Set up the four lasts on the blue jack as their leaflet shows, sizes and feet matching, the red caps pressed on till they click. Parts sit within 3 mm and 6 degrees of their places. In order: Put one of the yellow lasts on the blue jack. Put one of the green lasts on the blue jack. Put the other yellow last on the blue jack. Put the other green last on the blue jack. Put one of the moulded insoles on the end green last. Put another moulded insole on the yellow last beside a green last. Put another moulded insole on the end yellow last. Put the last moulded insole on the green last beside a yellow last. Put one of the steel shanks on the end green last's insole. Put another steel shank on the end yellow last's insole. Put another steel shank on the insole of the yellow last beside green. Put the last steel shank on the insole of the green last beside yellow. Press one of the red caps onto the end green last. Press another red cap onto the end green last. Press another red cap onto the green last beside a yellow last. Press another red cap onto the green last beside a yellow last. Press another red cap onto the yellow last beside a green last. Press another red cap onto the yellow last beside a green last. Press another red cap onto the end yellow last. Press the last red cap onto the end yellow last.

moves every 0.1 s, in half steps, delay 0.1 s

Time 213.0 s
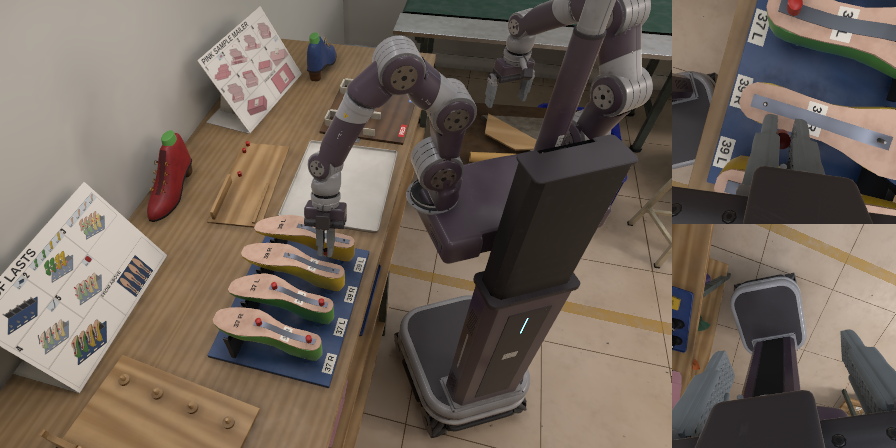C548 R614712550500600501597500525094e641621496 L486740430498593463400502509013e525628460

L514508476497486500500
hold
hold
L503498500
hold
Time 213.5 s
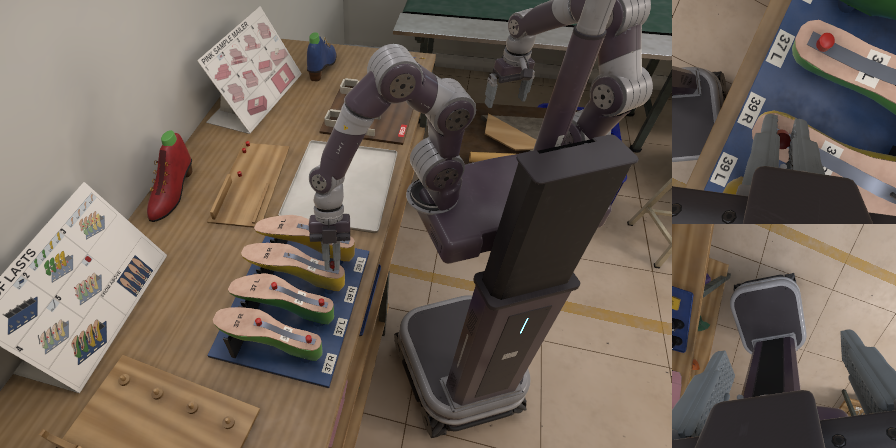C548 R614712550500600501597500525094e641621496 L489741426501593462400501500013e524629458

L502502501
L502506504
L502508507
L502508507
L502506504
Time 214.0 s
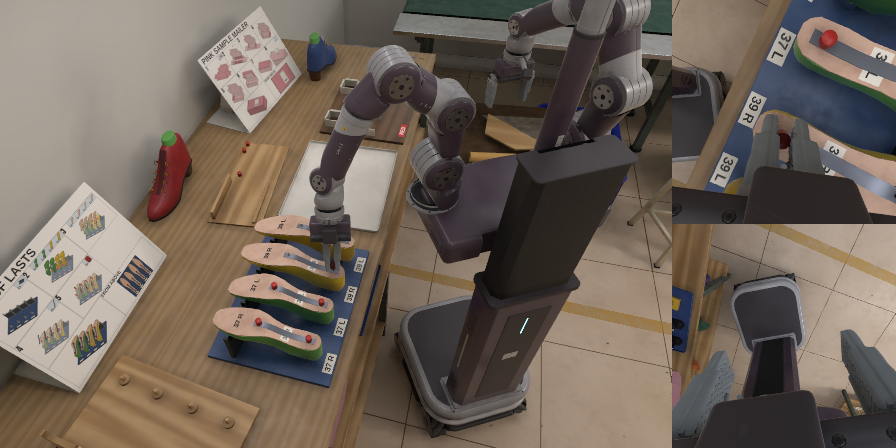C548 R614712550500600501597500525094e641621496 L489743427501593462400501500013e523630459

hold
hold
L502498501
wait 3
L502500501
hold
hold
